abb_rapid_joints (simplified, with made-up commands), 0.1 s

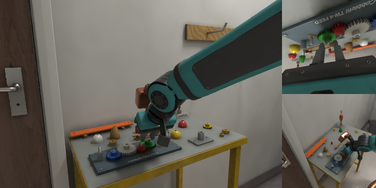R joints -40 -17 133 -22 26 32, 489 307 46, 58 27 -77, -42 91 0, 25. Camera -78 287 289, 98 7 -17, 6 -100 -2
MoveAbsJ [-39.7,-16.5,133.1,-22.3,26.1,31.6], v10, fine, tool0;
g_MoveTo 24.6;

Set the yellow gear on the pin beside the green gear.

MoveAbsJ [-36.2,-17.8,129.8,-16.3,29.7,23.6], v300, fine, tool0;
g_MoveTo 27.6;
